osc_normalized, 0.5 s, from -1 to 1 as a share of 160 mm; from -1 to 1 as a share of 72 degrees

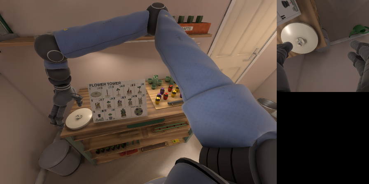R 605 169 211, 5 24 -97, -82 56 9, 133, tips 0 -83 177, 15 72 178, -15 73 178. Base. Head -25 39. Camera 134 -39 648, 70 -33 -63, -42 -91 0

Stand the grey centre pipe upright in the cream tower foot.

[-0.161, -0.587, 0.120, 0.045, -0.036, 0.083, -0.23, 0.000, 0.095, 0.001, 0.000, -0.118, 0.001, 0.000, -0.121, 0.001, 0.000, 0.000, 0.000, 0.000, 0.000]
